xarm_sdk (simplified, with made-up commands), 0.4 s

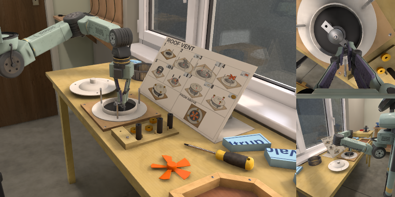R 611 -250 77, 0 0 -100, 71 -70 0, 9. Base. Camera 134 -1264 568, 46 79 -40, 86 -50 1
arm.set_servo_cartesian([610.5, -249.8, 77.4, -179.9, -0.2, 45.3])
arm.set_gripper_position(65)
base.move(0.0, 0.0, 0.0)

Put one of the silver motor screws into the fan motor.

arm.set_servo_cartesian([609.2, -250.0, 72.3, -179.9, -0.2, 45.2])
arm.set_gripper_position(0)
base.move(-0.1, 0.1, 0.0)
